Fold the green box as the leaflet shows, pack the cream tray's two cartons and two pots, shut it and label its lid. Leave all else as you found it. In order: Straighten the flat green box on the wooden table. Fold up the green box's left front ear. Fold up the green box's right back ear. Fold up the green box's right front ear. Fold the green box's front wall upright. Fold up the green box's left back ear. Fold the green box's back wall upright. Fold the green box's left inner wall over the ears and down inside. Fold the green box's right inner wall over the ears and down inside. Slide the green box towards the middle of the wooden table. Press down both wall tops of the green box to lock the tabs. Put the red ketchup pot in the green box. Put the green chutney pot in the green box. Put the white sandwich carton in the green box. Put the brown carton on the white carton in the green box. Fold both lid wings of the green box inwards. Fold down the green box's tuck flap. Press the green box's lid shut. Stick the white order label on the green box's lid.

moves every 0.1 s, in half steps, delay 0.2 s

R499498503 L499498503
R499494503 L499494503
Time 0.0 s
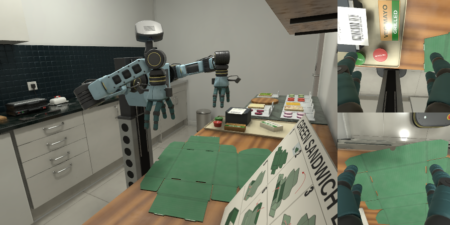C515 R489554434500600500547500588112t519434631i519566631m481566631r481434631e420529450 L564557511500600500453500412112t519566631i519434631m481434631r481566631e563513587

R499482503e500482500 L499484503e499486498
R499466503e500466500 L499468503e499468498
R499448503e500448500 L497450503e499450498
R497434503e500434500 L497434503e499438498
R497424503e502426499 L498424505e497434497
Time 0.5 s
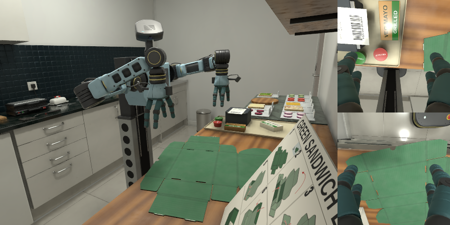C515 R489552433500600500547500588112t519434631i519566631m481566631r481434631e420527450 L564555511500600500453500412112t519566631i519434631m481434631r481566631e563511587

R499430503e502432499 L499430503e497440497
R500438504e502438499 L499438503e498444496
R500442504e500440500 L501442502e498444496
R499442503e500440500 L499444503e499442498
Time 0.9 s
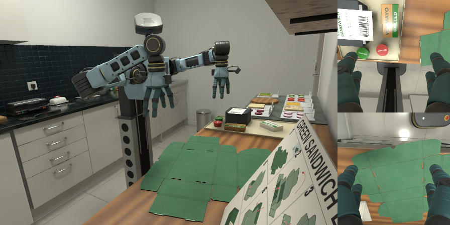C515 R489542434500600500547500588112t519434631i519566631m481566631r481434631e420517450 L563545511500600500453500412112t519566631i519434631m481434631r481566631e563501587

R499440503e500438500 L499440503e499440498
R499440503e500438500 L500440504e499440498
R500448504e498444501 L500448504e499444498
R500462504e498458501 L500462504e502458499
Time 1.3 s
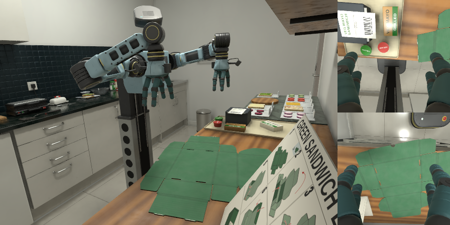C515 R489533433500600500547500588112t519434631i519566631m481566631r481434631e421508450 L563536511500600500453500412112t519566631i519434631m481434631r481566631e563492587

Re498474501 L499480503
hold
hold
hold
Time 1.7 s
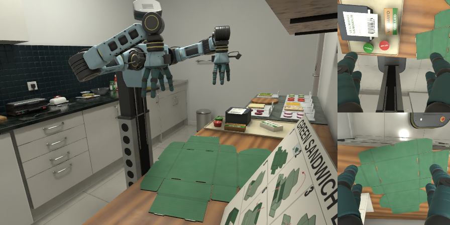C515 R489526434500600500547500588112t519434631i519566631m481566631r481434631e420501450 L564529511500600500453500412112t519566631i519434631m481434631r481566631e563485587

hold
R497498503
B499496500
B498489499
B497480498
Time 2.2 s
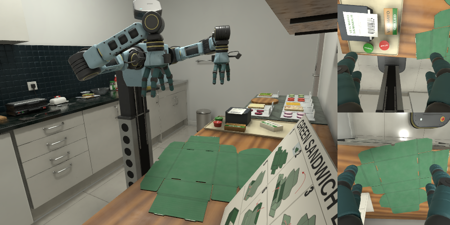C515 R489526434500600500547500588112t519434631i519566631m481566631r481434631e420501450 L564529511500600500453500412112t519566631i519434631m481434631r481566631e563485587

B496472497
B494464496
L495498498 B492458495
B491452495
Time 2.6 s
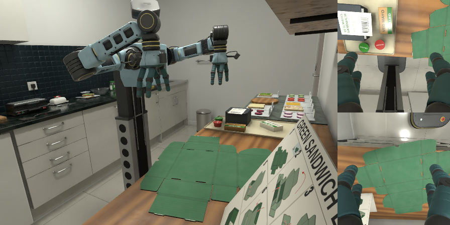C515 R484526428500600500547500588112t519434631i519566631m481566631r481434631e415501444 L559529505500600500453500412112t519566631i519434631m481434631r481566631e559485580

B491447495
B491443495
B490441494
B489439494
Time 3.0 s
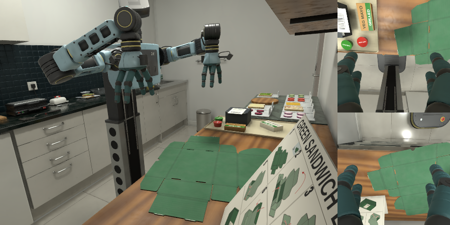C515 R470526412500600500548500588112t519434631i519566631m481566631r481434631e401501429 L546529488500600500452500412112t519566631i519434631m481434631r481566631e547485564

B489439493
B490441494
B491444494
B491448495
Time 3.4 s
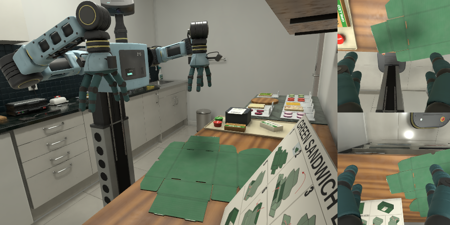C515 R454526394500600500550500587112t519434631i519566631m481566631r481434631e383501410 L531529468500600500450500413112t519566631i519434631m481434631r481566631e531485542

B492453495
B493459496
B494466496
B495474497
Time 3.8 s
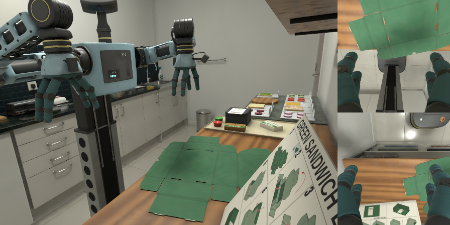C515 R435526374500600500551500586112t519434631i519566631m481566631r481434631e367501394 L513529447500600500449500414112t519566631i519434631m481434631r481566631e517485524

B497482498
B499490499
hold
hold
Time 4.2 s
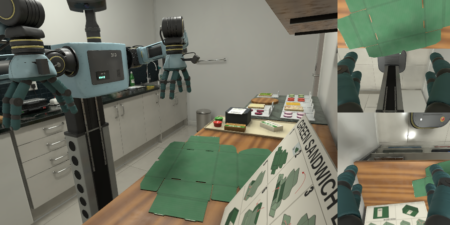C515 R426526365500600500552500585112t519434631i519566631m481566631r481434631e358501385 L505529438500600500448500415112t519566631i519434631m481434631r481566631e510485514

hold
hold
hold
hold
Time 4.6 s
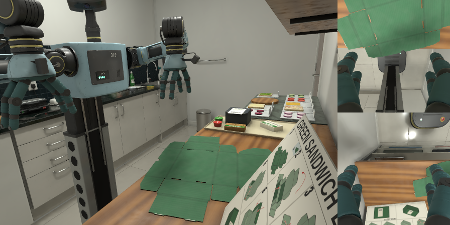C515 R426526365500600500552500585112t519434631i519566631m481566631r481434631e358501384 L505529437500600500448500415112t519566631i519434631m481434631r481566631e509485513

hold
hold
hold
hold
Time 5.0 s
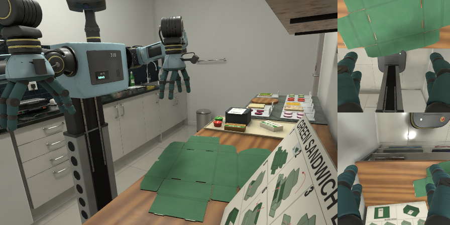C515 R425526364500600500552500585112t519434631i519566631m481566631r481434631e358501384 L504529436500600500448500415112t519566631i519434631m481434631r481566631e509485513

hold
R507494501501496497500t500501500i500499500m500499500r500501500 L505502507497498503500t500499500i500501500m500501500r500499500
R549476498507474482500t500512500i500488500m500488500r500512500 L534514529479482518500t500488500i500512500m500512500r500488500
R601458497513450464500 L568528555459466536500
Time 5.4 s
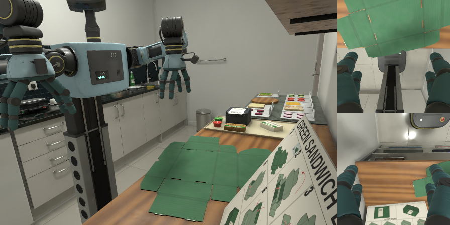C515 R425526364500600500552500585112t519434631i519566631m481566631r481434631e358501384 L504529437500600500448500415112t519566631i519434631m481434631r481566631e509485513

R646462508519436444500t500511500i500489500m500489500r500511500 L593538582442450547500t500489500i500511500m500511500r500489500
R668480524524434426500t500511499i500490499m500490499r500510499 L601542600435442555500t500489500i500511500m500511500r500489500
R661510534527446412500t500511500i500490500m500490500r500510500 L593544608433438556500t500489500i500511500m500511500r500489500
R643532533528464400500t500511500i500489500m500489500r500511500 L579544610433436556500t500489500i500511500m500511500r500489500
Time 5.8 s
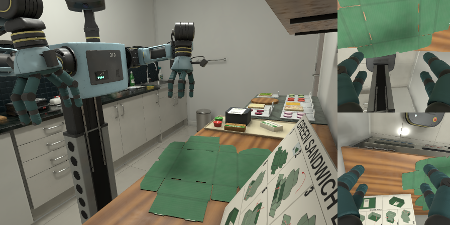C515 R437522364513599508533488594092t519446631i519555632m481555632r481445632e360488384 L512532442487598483461479410093t519554631i519445631m481445631r481555631e516491528

R613546522528486394500t500512500i500489500m500489500r500511500 L563544603433434556500t500489500i500511500m500511500r500489500
R589550513529506391500t500512500i500489500m500489500r500511500 L552546597433436556500t500489500i500511500m500511500r500489500
R567550503525524393500t500512500i500489500m500489500r500511500e448636525 L543546577433436556500t500489500i500511500m500511500r500489500
R556544499524540395500t500512500i500489500m500489500r500511500e448646540 L538548557433436556500t500488500i500511500m500511500r500489500
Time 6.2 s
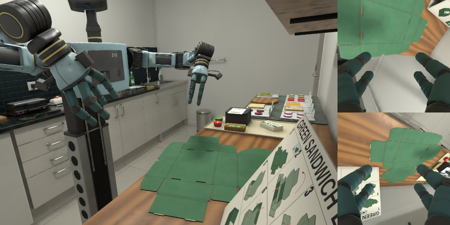C515 R462525370552580530498466594067t519459631i519543631m481543631r481457631e363488383 L525539457473577443503441419068t519541631i519457632m481457631r481543631e517506561

R550538493521556403500t500512500i500488500m500488500r500512500e453660558 L536544532435434555500t500488500i500512500m500512500r500488500
R549532492521566410500t500505500i500488500m500488500r500512500 L538540512439430555500t500492500i500512500m500512500r500488500
R558524492520574421500t500505500i500494500m500493500r500506500 L541534495446426556500t500494499i500506499m500506499r500494499
R567520494519578435500t500503500i500494500m500494500r500506500 L545528487452422560500i500506499m500506499r500494499
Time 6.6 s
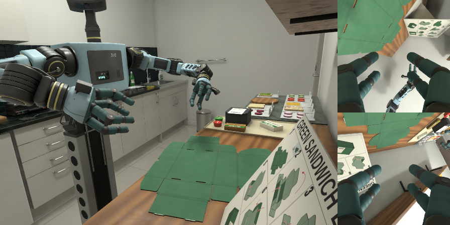C515 R473531370589536527490457590040t519475631i519530632m481530632r481470632e355509387 L531545466480542412547425453041t519527632i519470632m481470632r481531632e506514582

R581518499515574454500t500504499i500495499m500495499r500505499 L548522481463420564500t500496499i500506499m500506499r500495499
R589518504511566475500t500509497i500486496m500486496r500514496 L548516481473420569500t500491497i500514496m500514496r500486496
R591520508505552496500t500501500i500498500m500498500r500502500 L547510477485422574500t500497500i500505499m500505499r500495499
R588526507501538513500t500498501 L542508477495426579500t500492498i500513496m500513496r500487496e519504470
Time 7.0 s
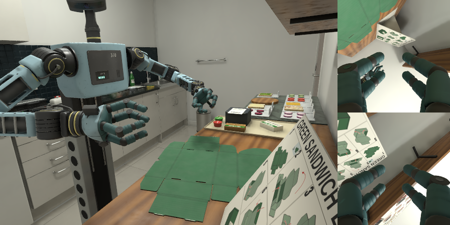C515 R483535367600499490508448585026t519480631i519522631m481522631r481478631e356534398 L538549464509514401578438498026t519521631i519478631m481478631r481522631e499525585

R586538501495526528500 L539510480507430580500t500504502i500495502m500495502r500505502e540480461
R583546496490516542500 L537520490518432581500
R581552491484506553500i500501500r500499500 L537530505529434581500t500506502
R576554488481498561500m500501500 L539536518539436579500
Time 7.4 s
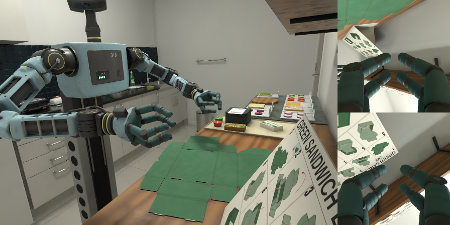C515 R498538368594500467528447580022t519481631i519519631m481519631r481481631e370534391 L547550461542519411589474537009t519514629i519488628m481488628r481512628e500528582

R568552485481490565500 L540538531545438576500
R558548483483484565500 L538536536548438575500
R548542479484480562500 L533528540552438573500
R539536479486478558500 L528516538554438572500
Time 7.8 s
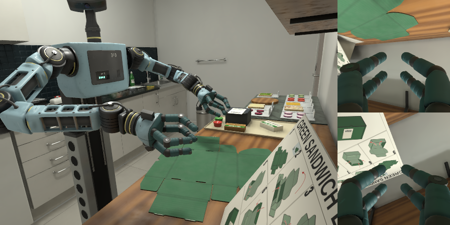C515 R511548366590523464542465584024t519480631i519520631m481520631r481480631e385526384 L554556463554553435576502565023t519520631i519481631m481481631r481520631e507524574

R531530482491478554500 L516502532554438572500
R528524485496478554500 L506494524550442570500
R525516493497476558500 L500514515538456551500
R525514502498476560500 L501544508522474530500
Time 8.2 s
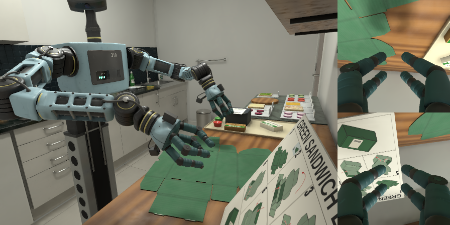C515 R518555362582548470541486590024t519480631i519520631m481520631r481480631e397516380 L559561470542586471548506587023t519520631i519481631m481480631r481520631e513521559

R523544507499480546500 L502574505510488513500
R522582510 L506588504
R518616507 L506594504
R517626504500496504500 L507590501
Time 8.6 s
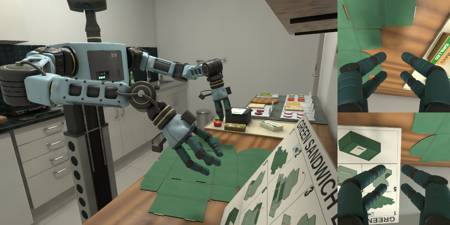C515 R522560361568571478532498595024t519480631i519520631m481520631r481480631e409508381 L559566472525597492530500595023t519520631i519480631m481480631r481520631e515520547

R509598500 L503566501499498498500
L501536502
R499522503
hold
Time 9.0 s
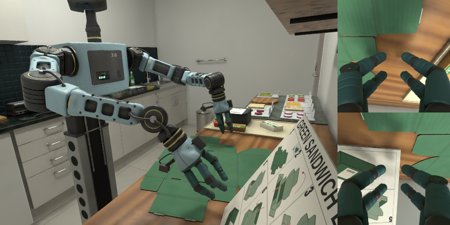C515 R525577362564574481529500596024t519480631i519520631m481520631r481480631e417515386 L561580472524597493529500596023t519520631i519480631m481480631r481520631e513525545

hold
hold
hold
hold
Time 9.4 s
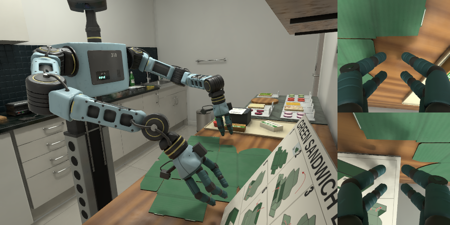C515 R525580362564574481529500596024t519480631i519520631m481520631r481480631e417517387 L560582472525597493529500596023t519520631i519480631m481480631r481520631e512525545

hold
R497496503
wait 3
R497514503500502500500 L505512502500502500500
R496528506 L510524502
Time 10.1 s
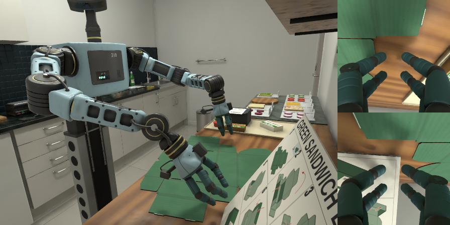C515 R525580362564574481529500596024t519480631i519520631m481520631r481480631e417517387 L561582472525597493529500596023t519520631i519480631m481480631r481520631e513525545

R494540507 L510538502
R494542507 L505542502
R492538506 L499540503
R492530506 L493532503
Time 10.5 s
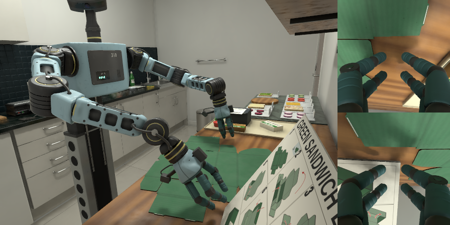C515 R525585362564574480530500596024t519480631i519520631m481520631r481480631e418518387 L562586472524597493530500596023t519520631i519480631m481480631r481520631e512526544

R487520506 L483520505
R484510507501502502500 L475510509
R468502516503504507500 L472504515500504500500
R451502528506510515500 L472504521500508500500
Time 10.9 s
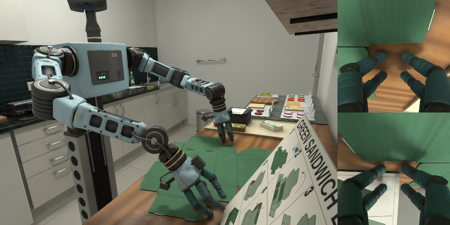C515 R524589363564574480530500596024t518480631i519520631m481520631r481480631e418521388 L561591473525597493530500596023t518520631i519481631m481480631r481520631e511528544

R436502539509514525500 L478504525500514500500i500499500
R427504547512518532500 L483504525500518500500
R420504553513520536500i500501500e478478484 L485504526500520500500
R418506556517520538500 L485504526500520500500t500502500
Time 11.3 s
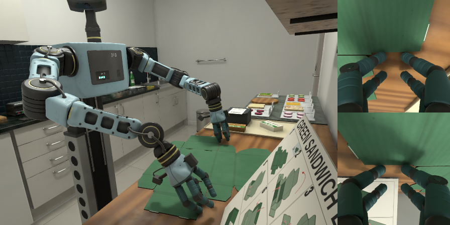C515 R517590367557580479534500594023t518480631i519519631m481520631r481480631e414520386 L557591475525597491534500594022t518519631i519480631m481480631r481520631e511529548

R417506559517520538500 L485504526500520500500
R417506559519520538500 L485504526501520502500e500490530
R423506554517518534500t501500500i500502501 L486504524501520502500t501502500
R433506547517516530500 L487504519500516500500i500500501
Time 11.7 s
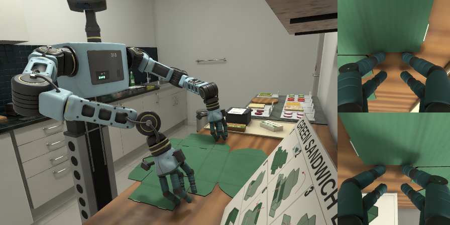C515 R504590375539590481544500590023t518480631i519519631m481520631r481480631e410516384 L555591478524596488544500590024t518520631i519480631m481480631r481520631e510529554

R454506534 L489504514500512500500t501502501
R472504521507506512500
L496504506t500501501
hold
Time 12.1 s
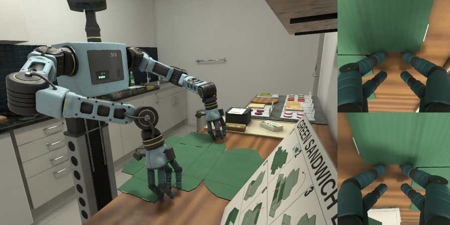C515 R495591381524596486551500586024t519480631i519520631m481520631r481480631e408515382 L553591481522596486551500586024t519521631i519480631m481480631r481520631e510527558

hold
hold
R502490499t500493500i500507500m500506500r500494500 L501490502t500507500i500493500m500494500r500506500
R504474498t500479500i500522500m500518500r500482500 L503474501t500522500i500479500m500482500r500518500
R500448500t500478499i500525499 L501450502t500524499i500476499
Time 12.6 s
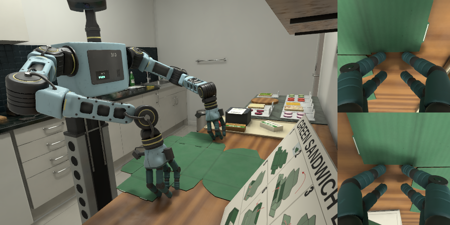C515 R494591382523596486552500585024t519480631i519520631m481520631r481480631e408515382 L553591481522597486552500585024t519520631i519480631m481480631r481520631e510527558

R494432511t500488500i500514500 L489432509496500502500t500512499i500486499m500487500
R495446548t500498500i500503500 L453440532483504516500t500501500i500496500
R504474588 L415458555466510532500t500496500i500502500
R513496619 L386478570454514544500
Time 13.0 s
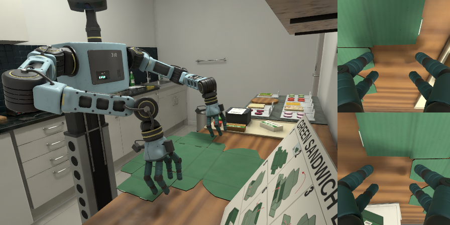C515 R494584382522597487552500585065t519460631i519541631m481536631r481464631e407513382 L553584481522597485552501585065t519542631i519460631m481464631r481536631e511525559

R519506633e553512520 L374482575446516552500
R519510638e560514526 L368482573445516553500
R519512638e567514532 L363482571444516555500
R517514637 L363496571444516555500
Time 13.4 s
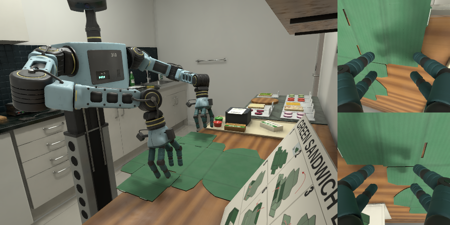C515 R495582397522597486552500585061t519462631i519539631m481538631r481463631e411513383 L538580489503594466554527579060t519538631i519462631m481462631r481538631e506522578

R516514635 L368516567444516555500
R517516637 L384552553443514554500
R515518629 L400580531444512551500
R510524596 L421572495458508538500
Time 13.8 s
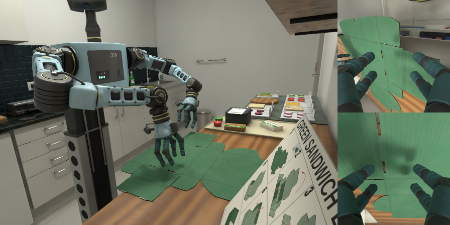C515 R499585421522596486552500585061t519462631i519539631m481538631r481462631e421516388 L514579501470573439546567558060t519538631i519462631m481462631r481538631e496512595

R504528555 L436546463e497560477
R500530520 L447516445
R495528504 L454496441
R496520500 L467474455
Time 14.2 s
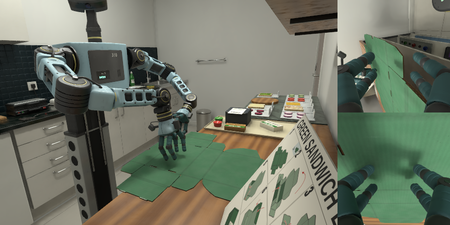C515 R501588436522597486552501585061t519462631i519539631m481538631r481462631e429520395 L501589500454550427533586539060t519538631i519462631m481462631r481538631e492519596

L480456474
Ri500499500 L487444480
L485440476
Rt500501500 L480444465
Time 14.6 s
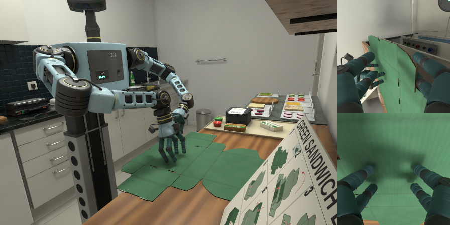C515 R501590436522597487552500585061t519461631i519538631m481538631r481462631e430521396 L497585493454550427533586539060t519538631i519462631m481462631r481539631e493521594

Rt500502500 L475450458
L470460452r500497500
L467472449
Rt500502501 L465484445
